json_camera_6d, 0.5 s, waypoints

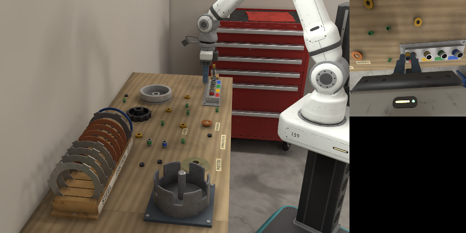R 124 -154 1582, -1 90 44, 13 -43 89, 15. Base. Camera 666, 0 -90 -44
{"arm": {"position": [0.124, -0.154, 1.582], "rotation": [-0.991, -0.070, 0.113, 0.132, -0.431, 0.893], "gripper": 0.015}, "base": [0.000, 0.000, 0.000]}

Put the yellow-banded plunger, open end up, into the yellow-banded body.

{"arm": {"position": [0.160, -0.182, 1.640], "rotation": [-0.991, -0.068, 0.114, 0.132, -0.436, 0.890], "gripper": 0.000}, "base": [0.000, 0.000, 0.000]}
